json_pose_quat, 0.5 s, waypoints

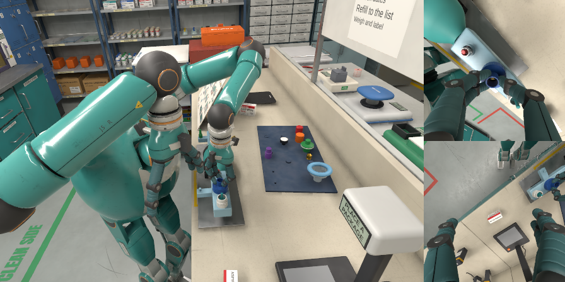R 384 -214 325, 0 0 -100, 0 100 0, 126, tips 0 -75 146, 12 74 147, -12 74 147. L 343 38 125, -3 1 -100, 97 -22 -3, 10, tips 0 13 145, 12 -13 146, -12 -14 146. Base. Camera 671 -517 694, -45 71 -54, 86 51 -5
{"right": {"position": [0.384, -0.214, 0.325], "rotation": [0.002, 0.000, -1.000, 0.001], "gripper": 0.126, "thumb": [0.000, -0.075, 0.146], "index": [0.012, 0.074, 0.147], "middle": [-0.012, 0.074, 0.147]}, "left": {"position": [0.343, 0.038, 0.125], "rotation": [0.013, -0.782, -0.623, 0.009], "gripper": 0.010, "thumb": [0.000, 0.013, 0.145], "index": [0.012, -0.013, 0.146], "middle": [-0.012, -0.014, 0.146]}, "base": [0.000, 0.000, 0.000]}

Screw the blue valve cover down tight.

{"right": {"position": [0.384, -0.214, 0.324], "rotation": [0.000, -0.001, -1.000, -0.001]}, "left": {"position": [0.340, 0.036, 0.126], "rotation": [0.015, -0.993, -0.114, 0.003], "gripper": 0.000, "thumb": [0.000, -0.017, 0.128], "index": [0.012, 0.010, 0.135], "middle": [-0.012, 0.009, 0.135]}}
